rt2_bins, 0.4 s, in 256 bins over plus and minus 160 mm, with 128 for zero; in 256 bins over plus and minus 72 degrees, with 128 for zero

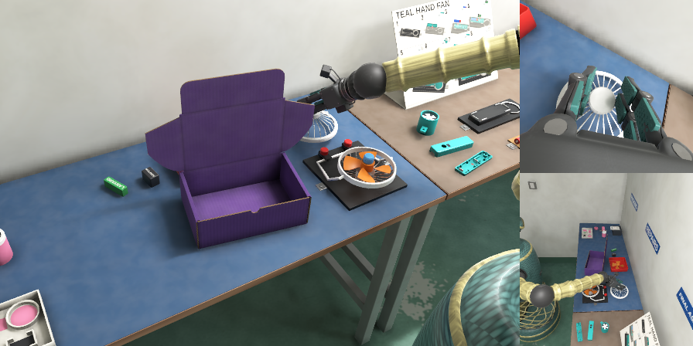R 898 -179 100, 72 20 -66, 27 -96 1, 42. Camera -84 554 905, 65 -38 -66, -48 -88 4

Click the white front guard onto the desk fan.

0 62 126 172 128 128 134 182
